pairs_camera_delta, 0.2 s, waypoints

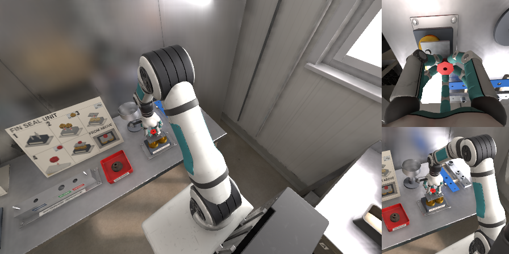R -217 28 912, 0 64 77, 39 -71 59, 30, tips 0 -23 145, 21 -8 145, 14 18 145, -14 19 146, -21 -7 145. Camera 831, 0 -64 -77

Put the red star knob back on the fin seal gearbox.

position x=+1 y=+1 z=+1 rotation rx=+0.2 ry=+16.7 rz=+20.2 grip=-15 thumb thumb_x=+0 thumb_y=+21 thumb_z=-12 index index_x=-25 index_y=+11 index_z=-17 middle middle_x=-14 middle_y=-24 middle_z=-17 ring ring_x=+14 ring_y=-28 ring_z=-20 little little_x=+28 little_y=+9 little_z=-19
